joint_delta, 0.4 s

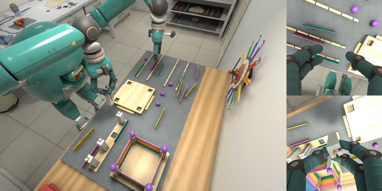R joints 150 56 -86 103 117 -93 1, 452 -58 215, 8 -5 -100, 23 97 -3, 5, tips 0 -15 144, 12 16 147, -12 -1 143. L joints 149 87 -103 105 -66 92 -23, 486 288 172, 0 1 -100, 38 -93 -1, 41, tips 0 30 145, 12 -29 146, -12 -29 146. Torso joints 344. Camera 774 -295 651, -34 52 -79, 85 52 -3

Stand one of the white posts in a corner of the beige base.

R512391487564466567654495t500521489i500474488m500495498 L500500500500500500500501t500500500i500499500m500499500
